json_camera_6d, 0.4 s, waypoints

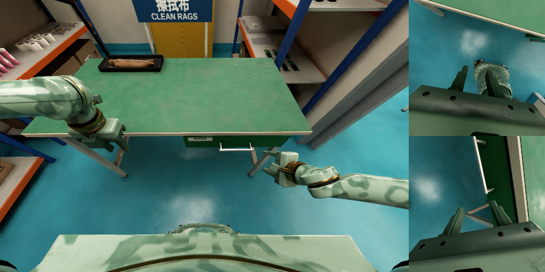R 248 101 548, -25 -7 97, 1 -100 -7, 60. L -281 39 443, 0 55 83, 100 -1 1, 41. Base. Head 0 56. Camera 1262, 0 -56 -83
{"right": {"position": [0.248, 0.101, 0.548], "rotation": [-0.968, 0.006, -0.251, 0.013, -0.997, -0.074], "gripper": 0.060}, "left": {"position": [-0.281, 0.039, 0.443], "rotation": [-0.015, -0.833, 0.553, 1.000, -0.011, 0.012], "gripper": 0.041}, "base": [0.000, 0.000, 0.000], "head": [0.000, 0.979]}

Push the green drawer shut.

{"done": true}
